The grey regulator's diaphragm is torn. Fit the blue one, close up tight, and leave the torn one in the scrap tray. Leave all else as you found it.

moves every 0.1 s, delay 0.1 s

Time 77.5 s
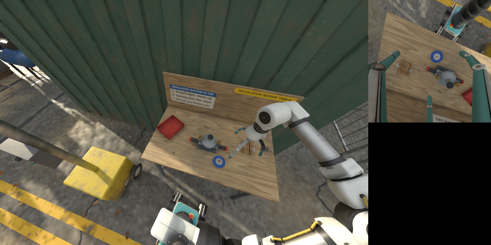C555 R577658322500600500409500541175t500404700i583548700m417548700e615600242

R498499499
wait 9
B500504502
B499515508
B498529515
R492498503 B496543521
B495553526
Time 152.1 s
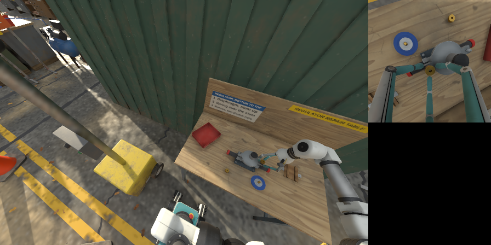C555 R628703316480598510488488598039t500474699i522513699m478513699e634631220

R498498500499504500500
hold
hold
R498499500500499499500t500502500i498499500m502499500
R498499500500498499500t500505500i496498500m504498500
R498498500500498499500i496498500m504498500
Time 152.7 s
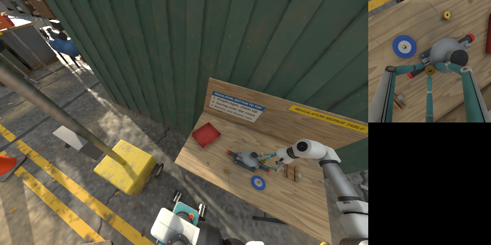C555 R628703317481598509494490599038t500475699i522513699m478513699e634630220

R499498499501497499500t500505500i496498500m504498500
R499498499501495499500t500504500i496498500m504498500
R498499499501492499500t500503499i496497499m504497499
R498499500502483497500t500508497i489493496m511494496
R498499500504472496500t500512496i485490494m515492494
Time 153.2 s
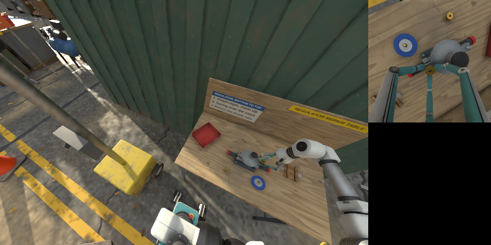C555 R628703317482598509488489599026t500481699i517511700m484509699e634630221

R498498499507457495500t500513496i483489494m517492494e500501501
R498498499509445494500i484489494m516492494
R499498500511438494500
R499498500511435494500
R499498499511434494500i485488494m517492494
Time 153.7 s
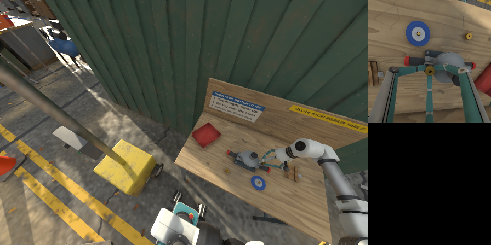C555 R628703316484598508429483568022t500483698i515510699m485508699e634630221

R499498500511434494500e501505500
R499498499511435494500
R499498499511435494500
R499498499512434494500
R498498500510434494500i487488494m519492492e501504500
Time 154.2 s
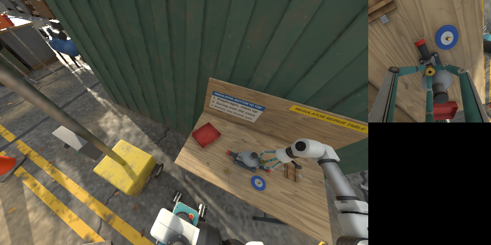C555 R628702316484598508405487473022t500483698i514510698m484508699e634633221

R497498501505436490500
R495497502500438484500i488488495
R495498502499438484500t500513496i487487495m521492492
R496498501499437489500t500512497i488488496m519493493e497495512
R498498500500436495500t500514495i484487494m520491492e499499505
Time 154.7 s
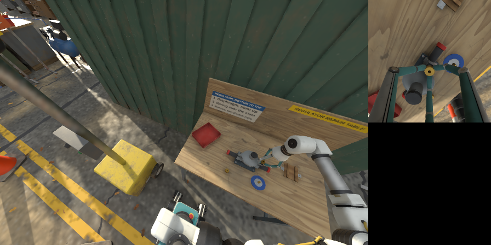C555 R628703317495600502470500405022t500483699i515509698m485508699e634632226

R499498499500436498500t500513496i484489494m518491493
R499499500500443499500t500514495i479488492m519488492
R499498500500454500500t500516494i476487490m521486490
R499495500500471500500t500517494i475486490m522485490
R499492499
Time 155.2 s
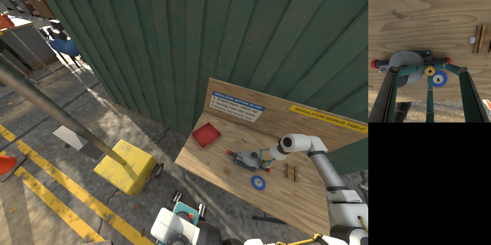C555 R628703317500600500561500421021t500483698i516509699m486510698e634633228

R499492499i476486490
Rt500511497i483491494m515490494
hold
hold
R498491500
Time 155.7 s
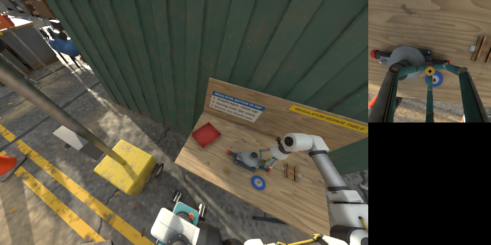C555 R628701316500600500566500425022t500483699i516509699m486509698e634632228

R499483500
R499472499501499500500
R502469495500497500500e498490496
R512481483500492500500t500514495i480490492m517489493e501496486
R524500470500487500500t500516494i478489491m520487491
